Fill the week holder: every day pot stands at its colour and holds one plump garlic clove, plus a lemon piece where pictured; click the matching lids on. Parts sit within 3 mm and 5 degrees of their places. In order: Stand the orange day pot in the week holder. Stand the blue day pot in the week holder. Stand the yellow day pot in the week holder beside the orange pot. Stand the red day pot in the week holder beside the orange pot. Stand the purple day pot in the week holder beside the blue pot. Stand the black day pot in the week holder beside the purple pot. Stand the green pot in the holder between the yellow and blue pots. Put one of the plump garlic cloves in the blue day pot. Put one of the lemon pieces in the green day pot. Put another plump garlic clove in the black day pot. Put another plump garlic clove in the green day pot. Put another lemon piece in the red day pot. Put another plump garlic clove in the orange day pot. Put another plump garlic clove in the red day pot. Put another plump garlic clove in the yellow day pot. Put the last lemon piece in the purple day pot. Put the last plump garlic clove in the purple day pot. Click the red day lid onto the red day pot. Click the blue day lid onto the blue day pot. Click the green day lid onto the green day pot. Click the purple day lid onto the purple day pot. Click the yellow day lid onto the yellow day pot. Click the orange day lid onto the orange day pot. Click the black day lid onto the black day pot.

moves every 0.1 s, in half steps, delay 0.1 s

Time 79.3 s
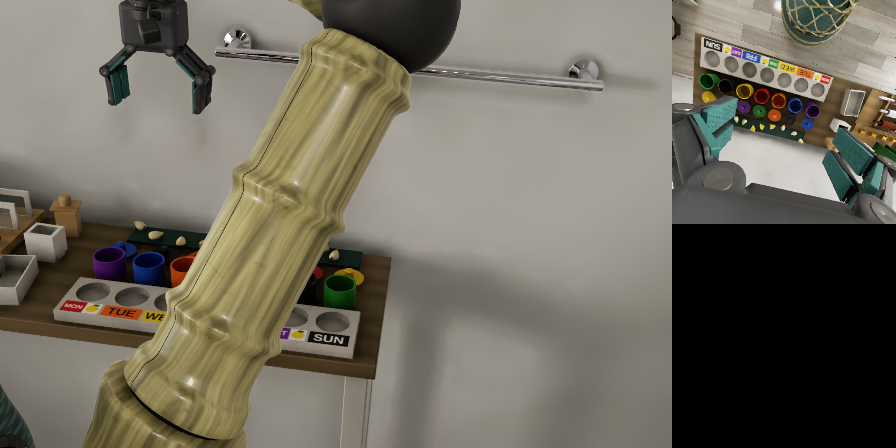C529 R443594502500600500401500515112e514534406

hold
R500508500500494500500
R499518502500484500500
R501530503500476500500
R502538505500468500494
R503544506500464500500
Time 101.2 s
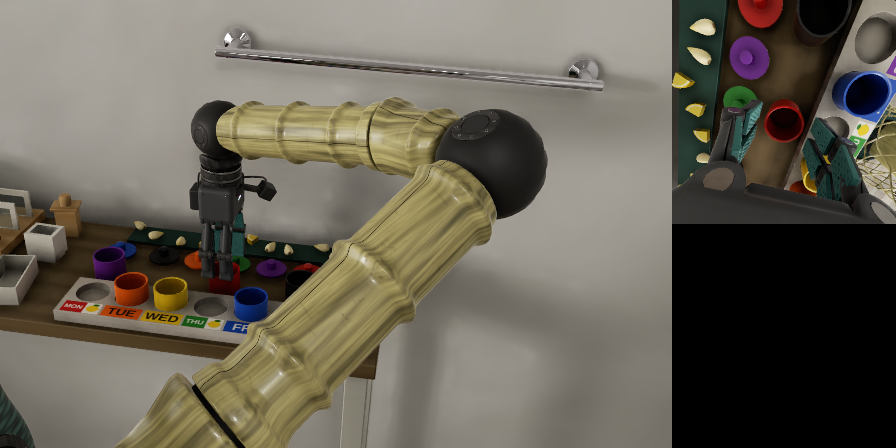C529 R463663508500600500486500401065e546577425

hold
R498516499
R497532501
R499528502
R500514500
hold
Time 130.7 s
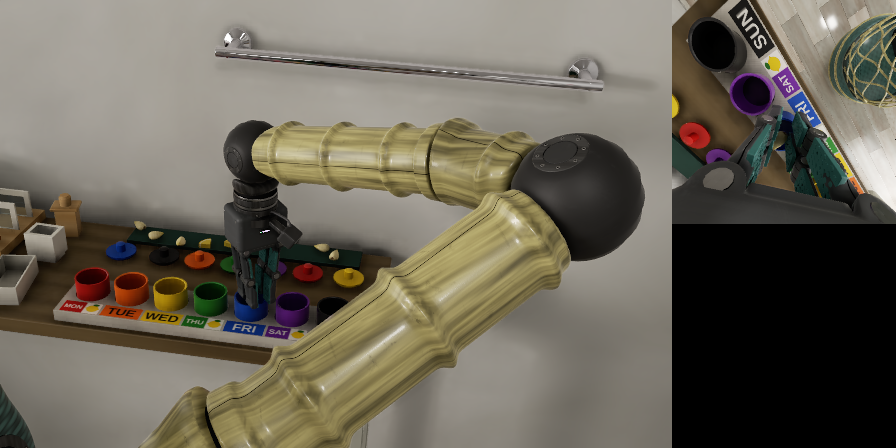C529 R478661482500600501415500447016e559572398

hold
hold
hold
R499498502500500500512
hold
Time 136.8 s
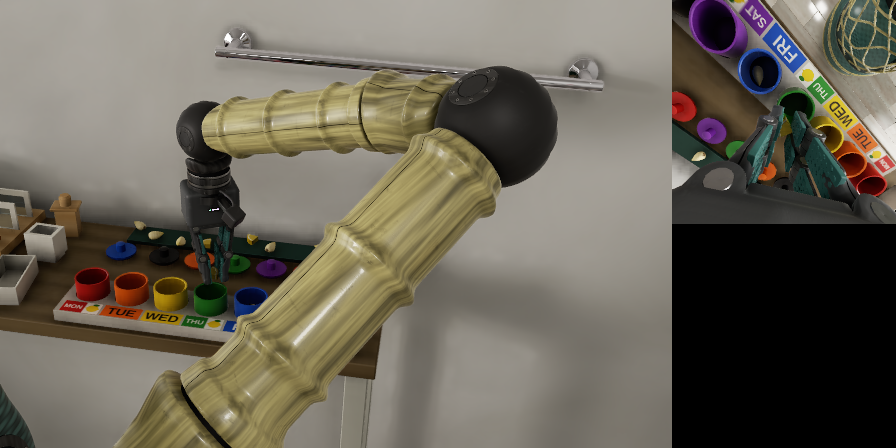C529 R460659493500600501407500464014e543563414

R499514477
R499510493
hold
hold
hold
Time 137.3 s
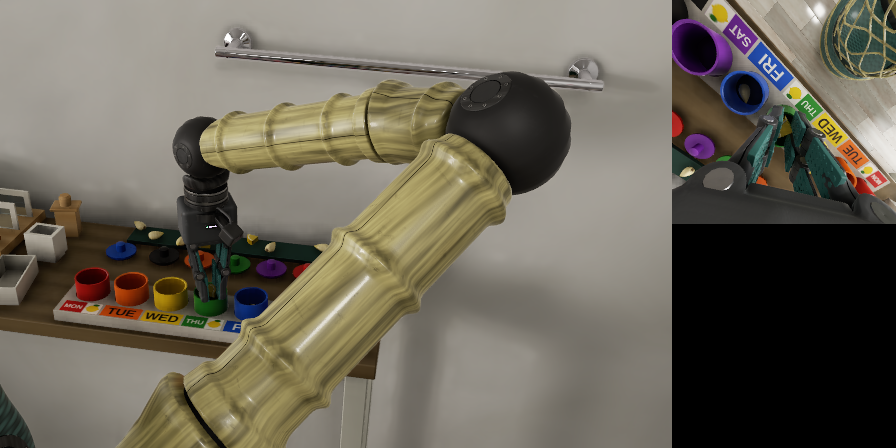C529 R460662487500600500407500464014e545563412

R498500499500500500514
hold
hold
hold
hold
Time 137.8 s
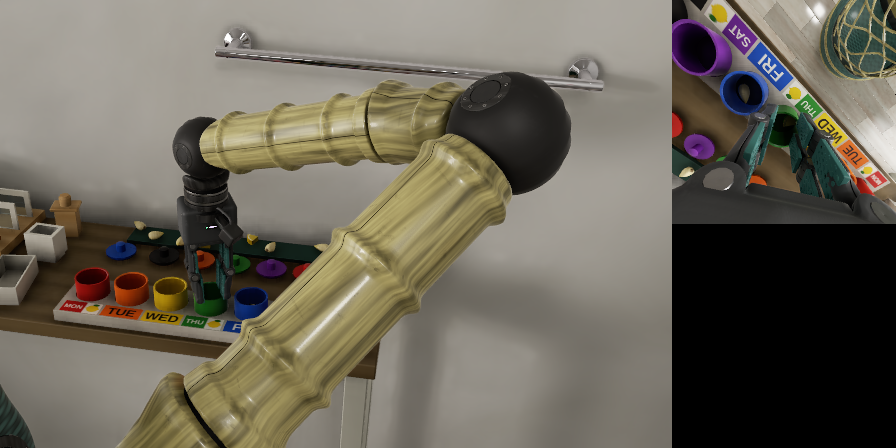C529 R460662487500600500407500464028e545563412

hold
R511492510500504500500
R525484522500508500500
R539486534500512500500
R548492543500516500503e513512498
R556500552500520500500e512516502
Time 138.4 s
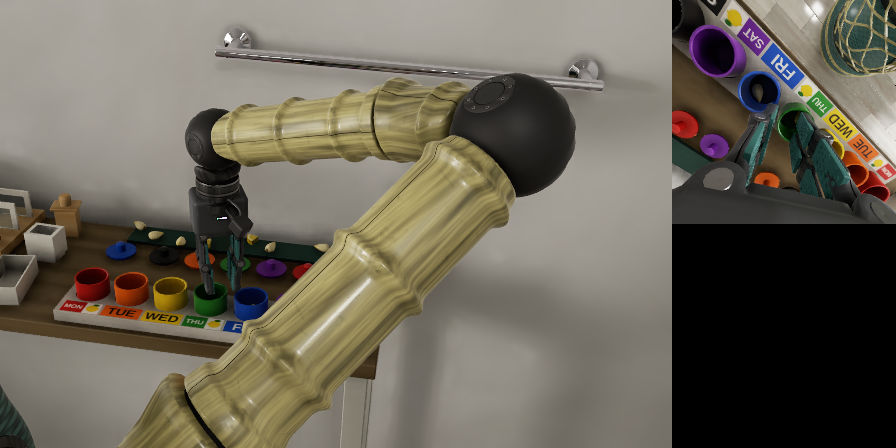C529 R465659491500600500405500470028e546563411

R563504557500522500500e509516505
R566506559501524498500e505514507
R570508561501524498500e504514509
R573512563501524498500e504516513
R572514565501526498500e502518517
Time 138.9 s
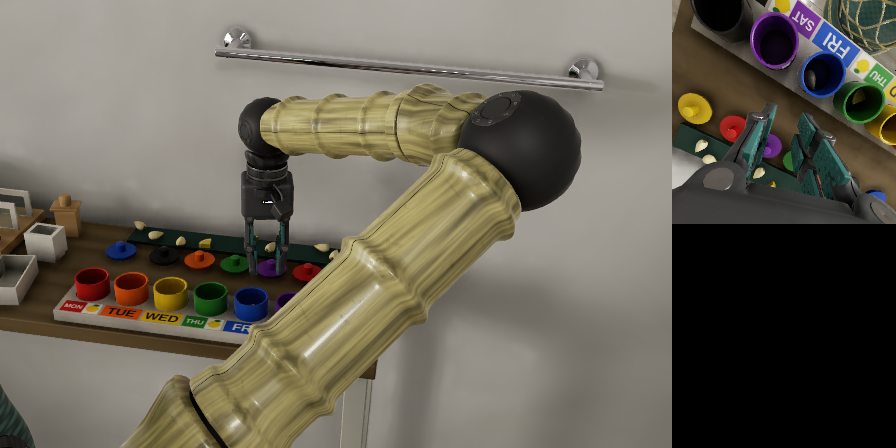C529 R483661507500600499400500490031e549568412

R568514560503524499500
R564514556503522499500
R560514554501522498500
R552514547500518500500
R538514535500514500500e500516518
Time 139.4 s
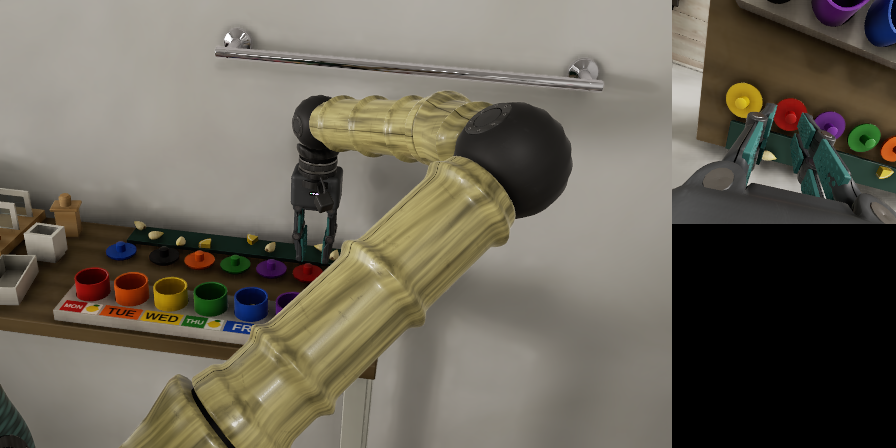C529 R502665523500600500401500513031e548573417

R527512525501510498500e500514513
R515512515501506498500
R503508504
R498502499
hold
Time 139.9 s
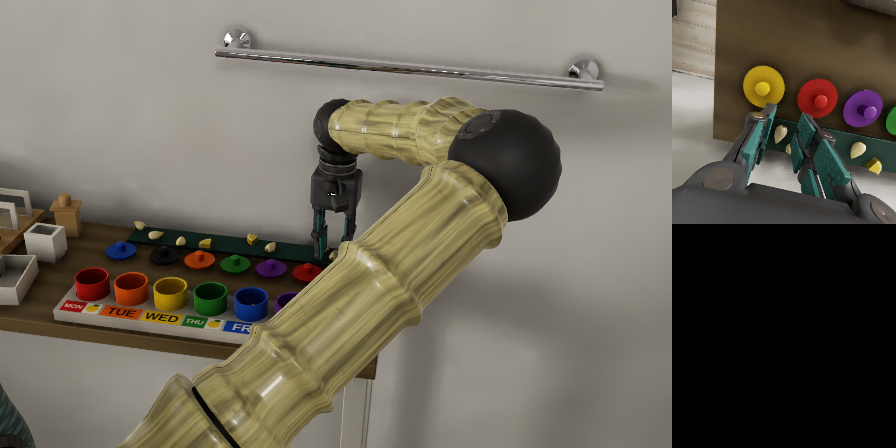C529 R508668529500600499402500521031e548576421

hold
R498512499500502500500
R497522496500504500500
R499522497
R500512500
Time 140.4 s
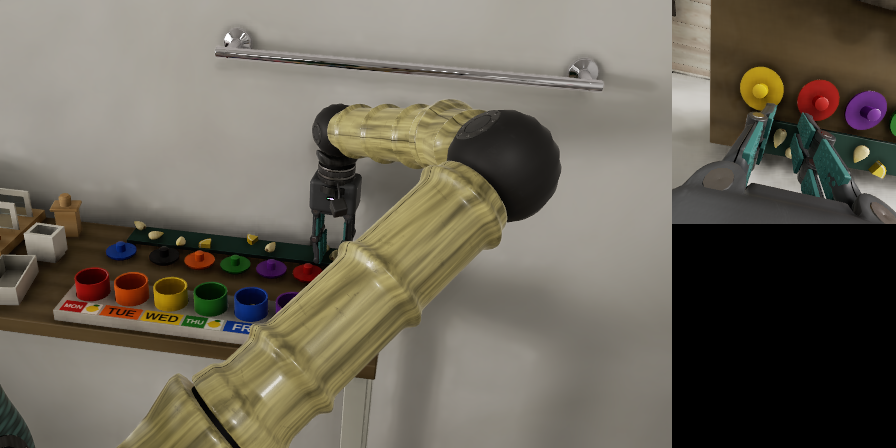C529 R508671528500600499403500522031e548576421

hold
hold
R498500499500500500483
hold
hold
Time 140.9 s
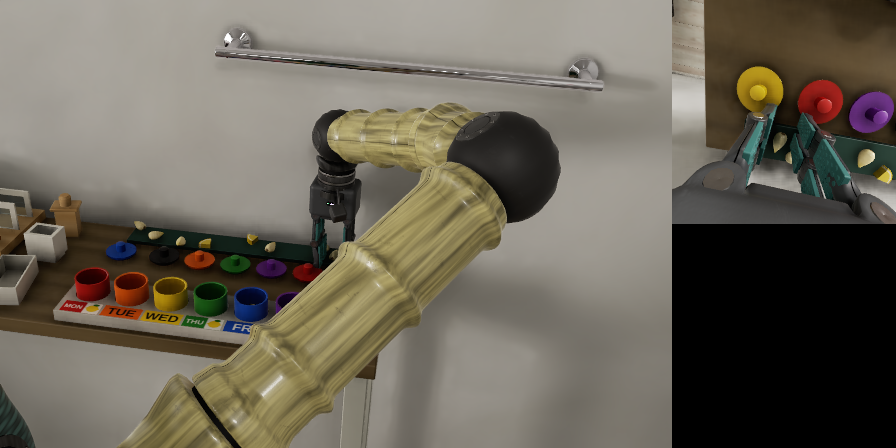C529 R508673528500600500403500523026e548577422

hold
hold
hold
R498480490
R499462477e512486472
R500454457e520484456
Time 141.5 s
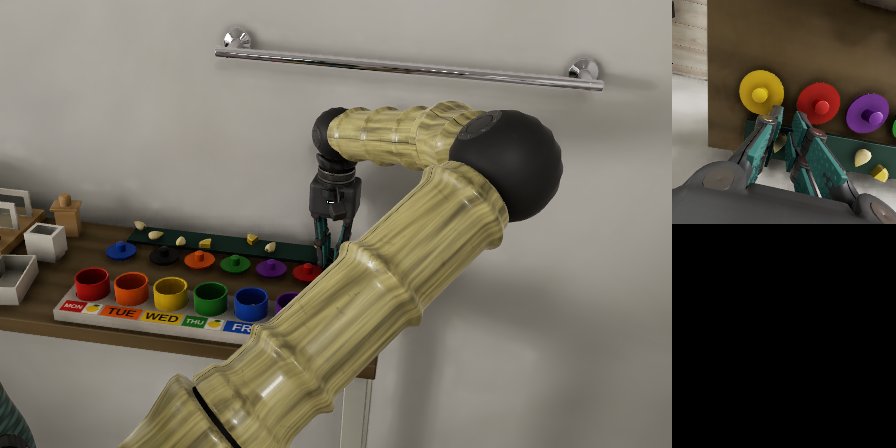C529 R508670527500600499403500523015e548576421

R497460440e525482443
R499468423e531484433
R498472409e536488422
R498478400500500500500e539494417
R497482397e540500415
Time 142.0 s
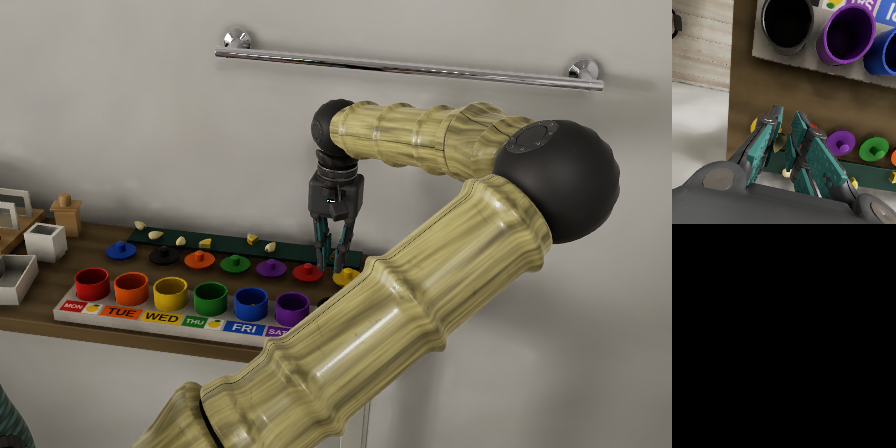C529 R508661507500600500403500523015e556572404

R498488400e538508418
R498494404e536514422
R499500416e530518434
R500504430e525520448
R500510453e518518466
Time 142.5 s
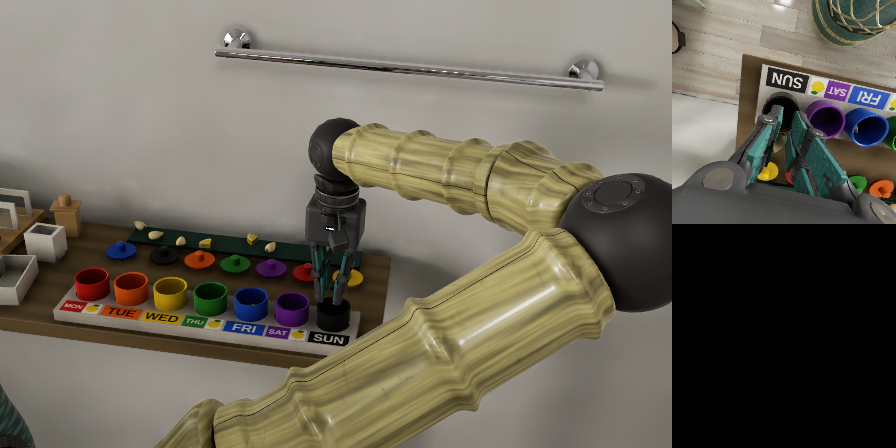C529 R508659480500600501403500523015e568575379

R500516470e509512482
R498514486e503506495
R498508495e502504501
Re500502504
hold
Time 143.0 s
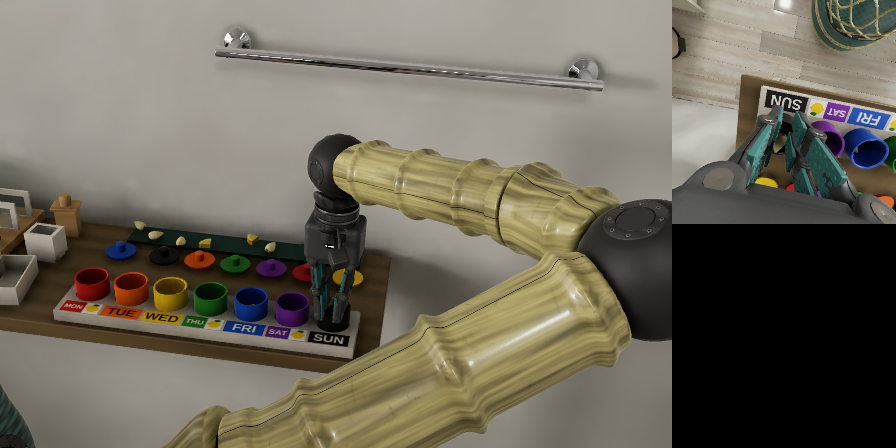C529 R508662476500600500403500523015e569577376

hold
R497498501500500500512
hold
hold
R500500500
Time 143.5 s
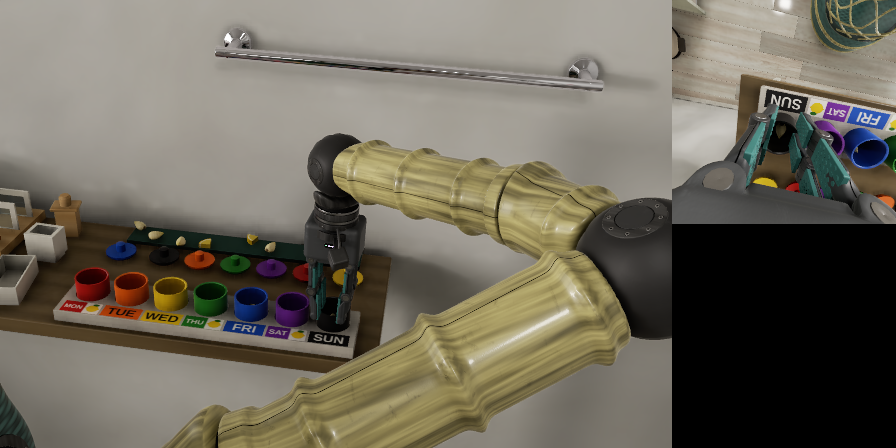C529 R507662476500600500403500523028e569577376

hold
hold
R493492514500502500500
R483484532500504500500
R474486550500506500500
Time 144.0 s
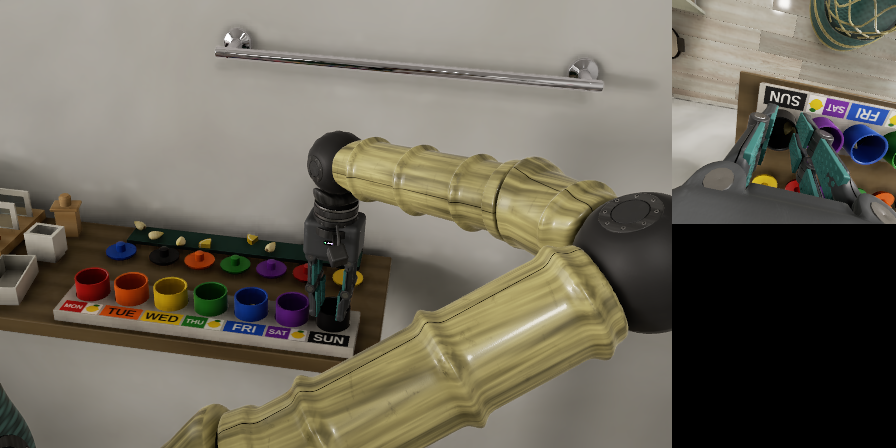C529 R506660480500600500403500524028e567575380

R470492561500506500503e465472563
R468500571500508500500e459476574
R462504582500508500500e453476582
R457506588501510498500e448480588
R455508591503510499500e445486589
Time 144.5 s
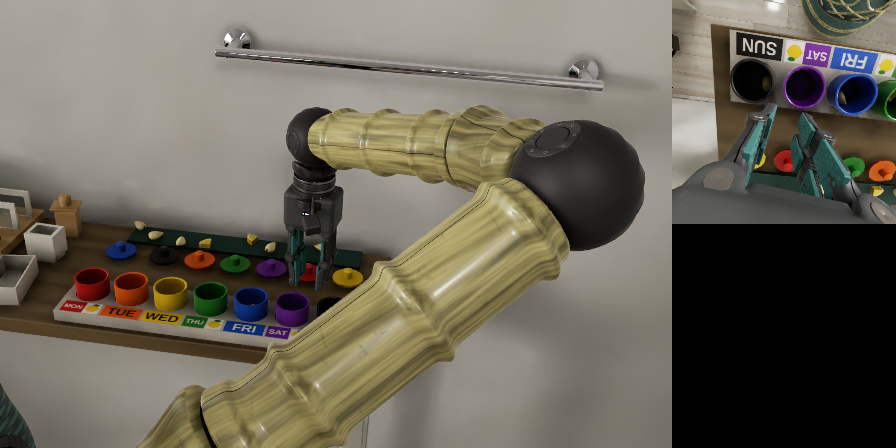C529 R498660498500600499405500531031e557568396

R457512591502510501500e446492587
R459514591502510501500e445498584
R460516590502510501500e444504581
R460514585502508501500e445508575
R463514575502508501500e452512567
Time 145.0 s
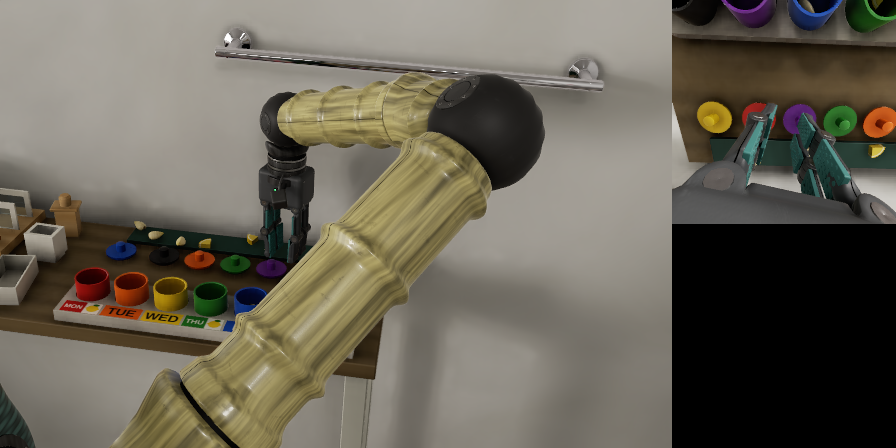C529 R487664523500600499408500539031e542567420

R469514567503508499500e457514557
R477512553503506499500
R483512536502504501500
R491510518
R496508507
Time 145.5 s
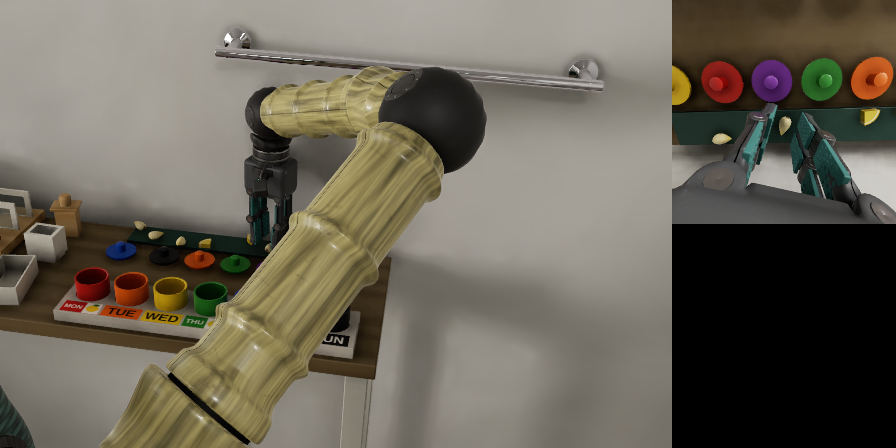C529 R480668537500600499410500544031e531570435

R500504500
hold
hold
hold
R498512499501504498500
R499522497501506498500
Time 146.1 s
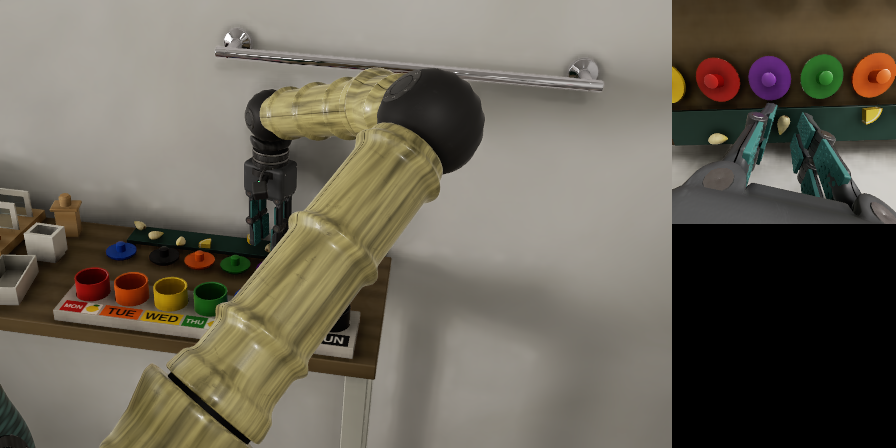C529 R480669538500600500411500545031e530570436

R498520499500504500500
R500512500
hold
hold
R500500500500500500481
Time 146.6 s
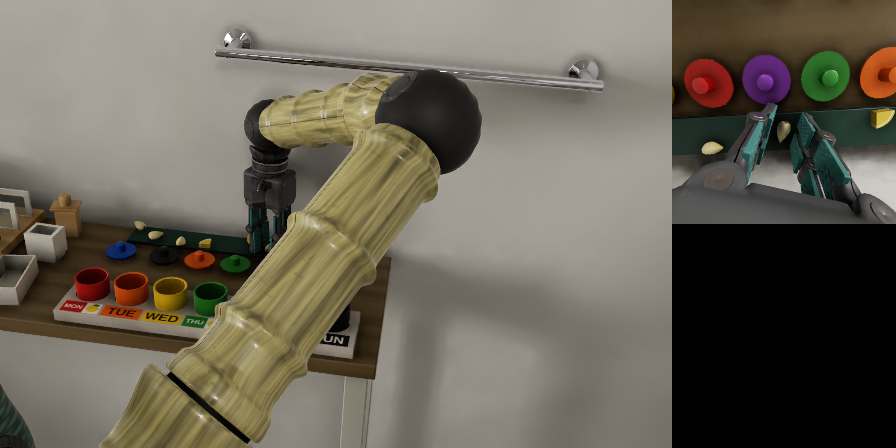C529 R480673537500600500412500547031e530571437

R500500500
hold
hold
hold
hold
R496480491e506494492
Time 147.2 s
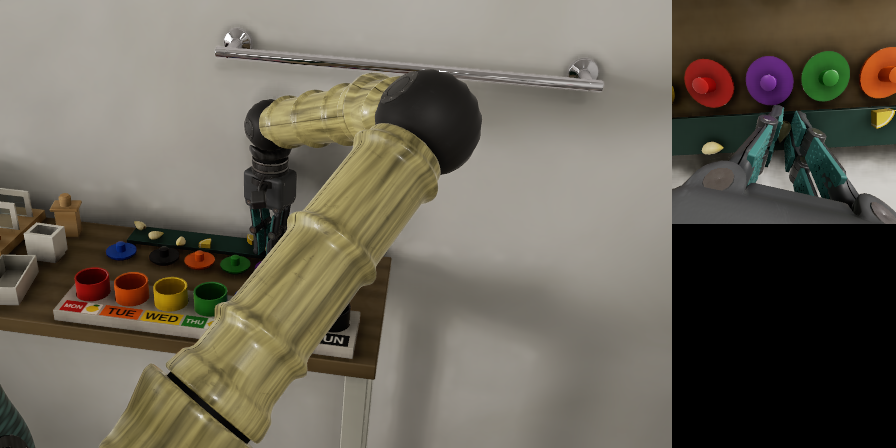C529 R480673537500600500412500547014e530571437

R490462479e508482480
R483456459e508470468
R473460443e509468462
R470466428e514466456
R466472417e516466452
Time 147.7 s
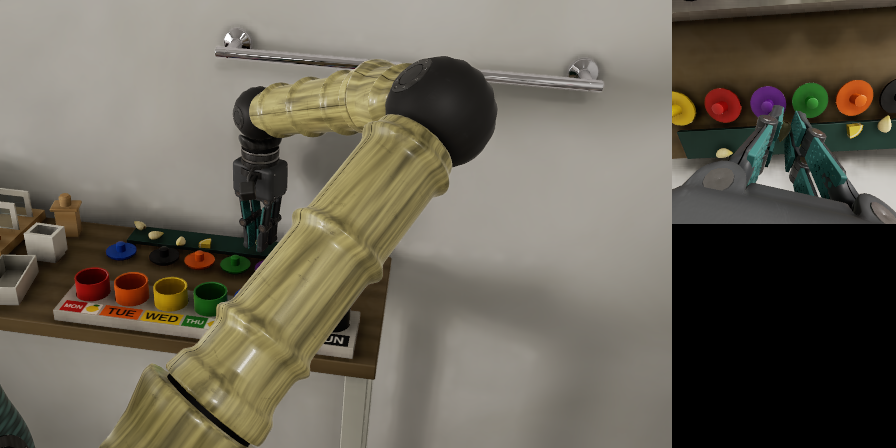C529 R475663527500600501412500547014e532566430

R462478408e514466451
R459484405e512470452
R460488407e511474454
R463492411e508476459
R468498423e505482469
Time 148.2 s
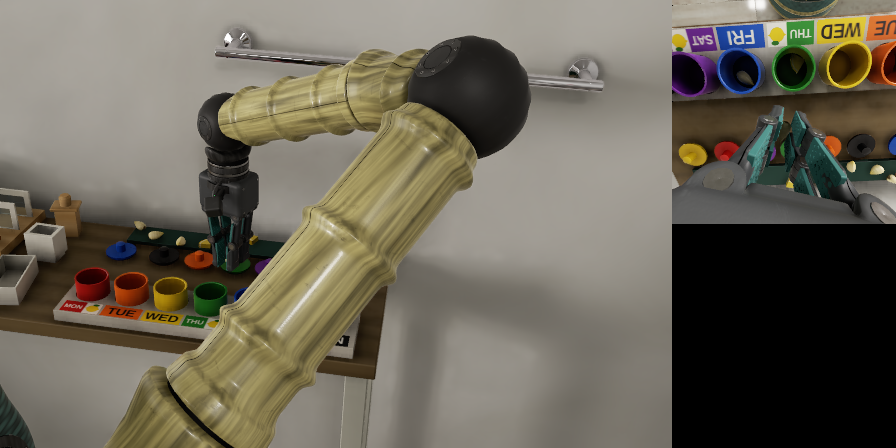C529 R465659502500600501412500547014e535557416

R472506436e505488478
R480512456e503494490
R488514471e499498497
R493512487e499502502
R497508496e500504504
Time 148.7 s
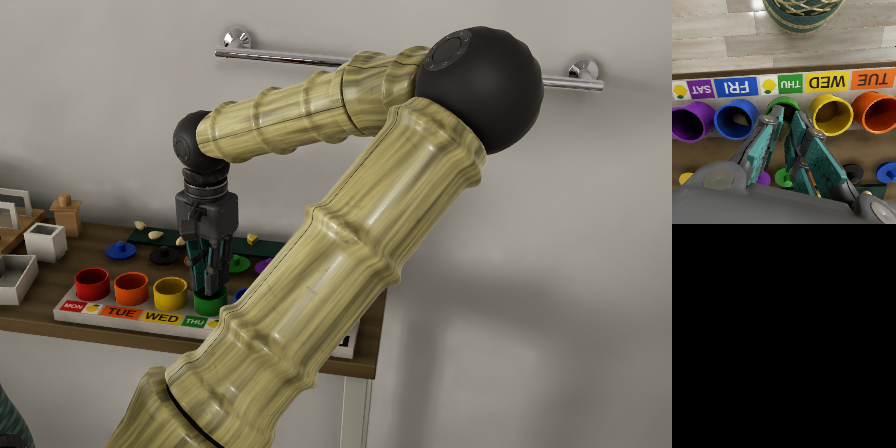C529 R460661489500600500412500547014e536553411

R500504500e501502503
Re499502502
hold
hold
R500498500500500500514
hold
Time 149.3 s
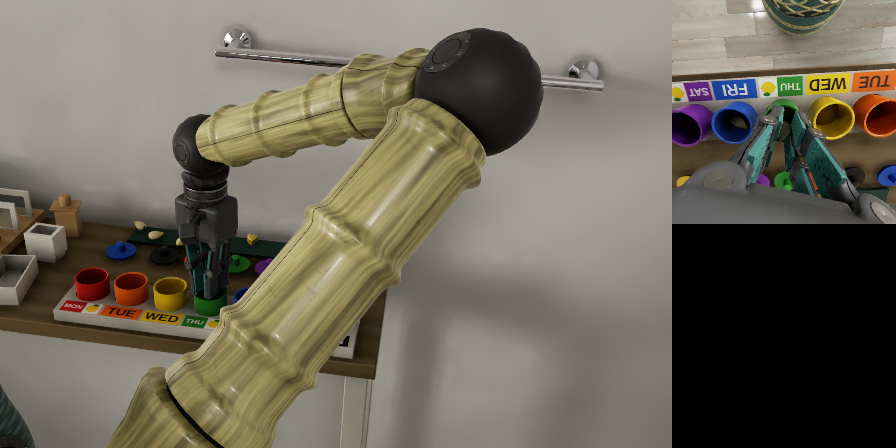C529 R460662489500600500412500547014e536553411

hold
hold
hold
hold
hold
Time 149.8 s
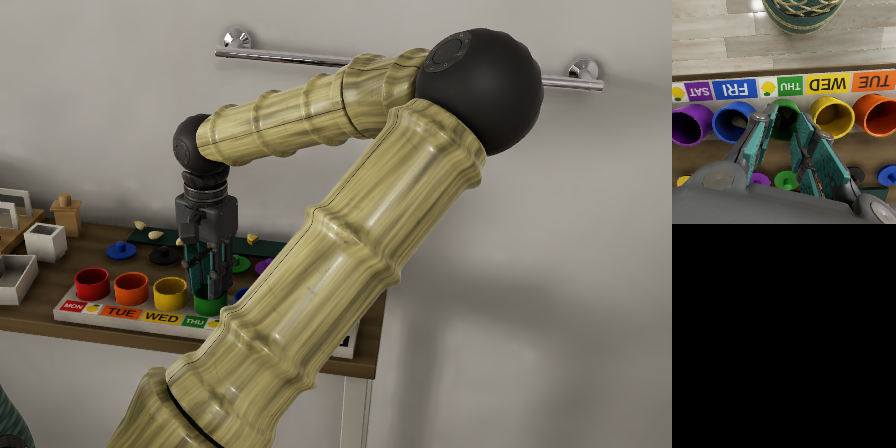C529 R460661489500600500412500547028e536553411

R494492520500506500500
R491484543500514500500
R486488562500518500500e466498539
R483496577500522500503e459504553
R482506590500528500500e450506562
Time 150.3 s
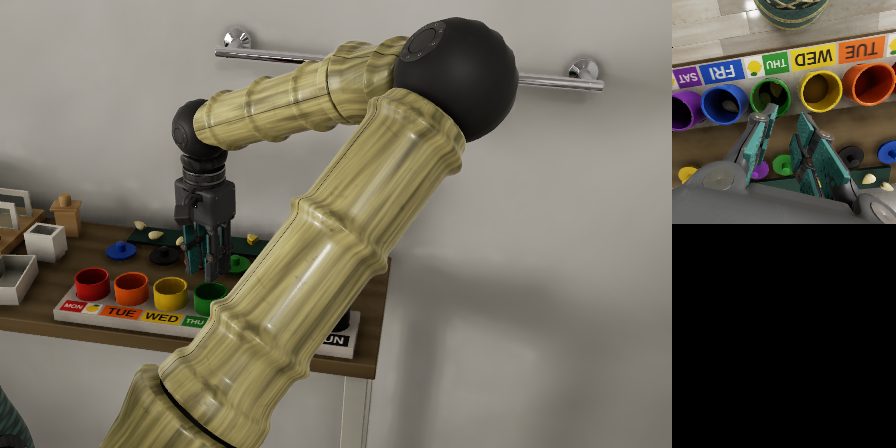C529 R458659499500600500417500556028e532552416

R480510600500530500500e443510567
R479516602500530500500e442516569
R480520600502530501500e443520567
R481520594503528499500e444522564
R482520583503526499500e451524556
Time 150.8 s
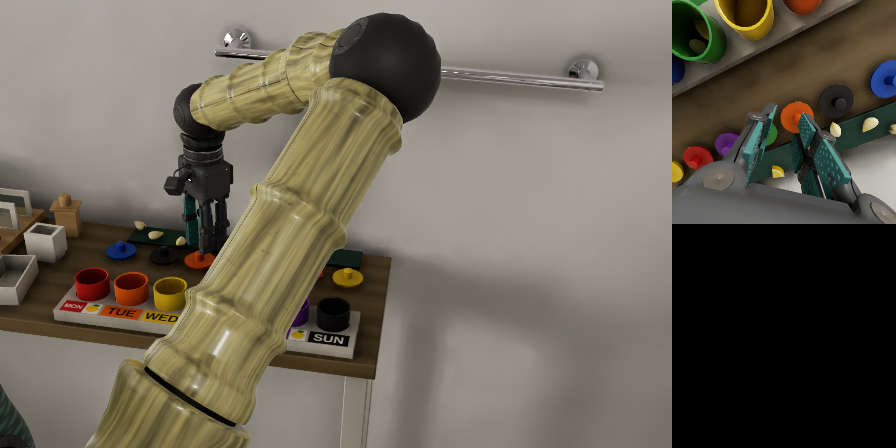C529 R453663527500600499436501577031e517556434

R486520567502520501500e461524545
R490518549502514501500e470518532
R496514525503508499500e485510517
R499508506
R500504500
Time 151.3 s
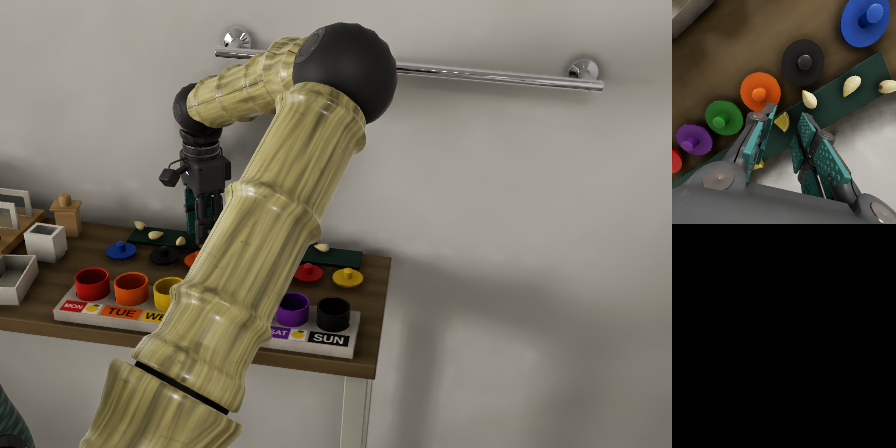C529 R450668540500600500448500585031e507562445

hold
hold
hold
hold
hold
R501512498
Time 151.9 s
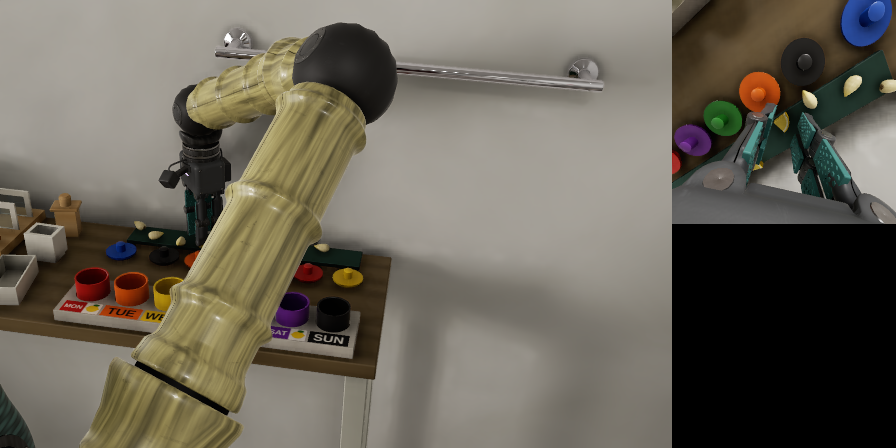C529 R450668540500600500448500585031e507562446

R501522498
R500522500
R498512499
R498504499
hold
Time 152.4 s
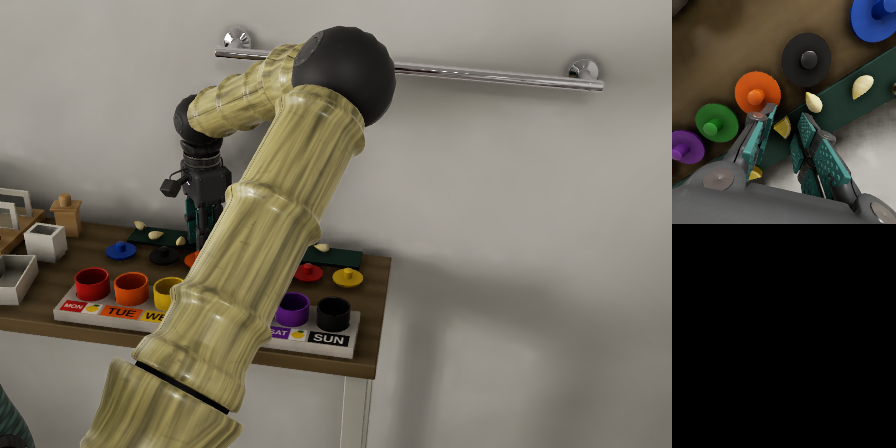C529 R450672540500600500448500585031e506563447

R500500500500500500482
hold
hold
hold
hold
